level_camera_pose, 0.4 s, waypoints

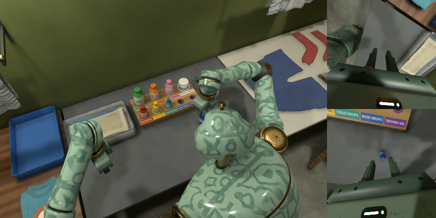R 139 870 639, -4 100 5, 71 -1 71, 37. L -235 776 347, 0 100 1, -59 -1 81, 25. Base. Camera 967, -3 80 60, 100 4 0
R535718410496600505571499571037 L441694337500600501441499581025 B500500500

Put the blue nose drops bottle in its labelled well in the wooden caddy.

R536725410496600505571499571037
